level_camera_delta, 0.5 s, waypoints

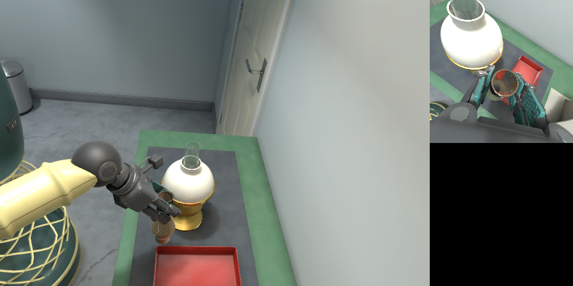R -35 606 471, 54 80 26, 41 2 -91, 39. Camera 809, 9 64 77, 99 -14 0

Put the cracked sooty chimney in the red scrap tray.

R575520440500539500491
